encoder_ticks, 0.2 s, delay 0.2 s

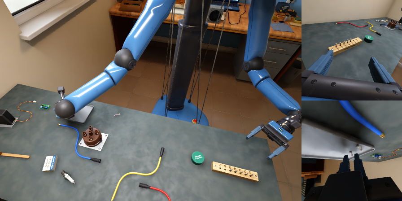R joints 54 40 41 -43 -89 -78, 282 -746 35, -61 -32 -73, 47 -88 0, 16. L joints 11 18 70 70 -79 92, 612 110 75, 36 -87 -34, -92 -38 0, 94. Torso joints 672. Base. Camera 849 -411 708, -65 11 -75, 13 99 3
2659,2503,2519,1561,1031,1162,16,2173,2248,2847,2845,1155,3094,94,672,0,0,2048

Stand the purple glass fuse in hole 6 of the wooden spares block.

2668,2511,2480,1559,1059,1178,16,2173,2248,2847,2845,1155,3094,94,672,0,0,2048
